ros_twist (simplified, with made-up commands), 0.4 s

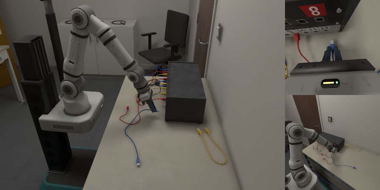R 528 -47 50, 41 1 -91, 2 -100 0, 12. Base. Camera 629 -1067 745, -13 85 -51, 99 15 -1

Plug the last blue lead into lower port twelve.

twist: {linear: {x: 0.048, y: 0.033, z: 0.007}, angular: {x: 0.00, y: -0.02, z: 0.01}}
gripper: {position: 0.000}
cmd_vel: {linear: {x: 0.000, y: 0.000}, angular: {z: 0.000}}
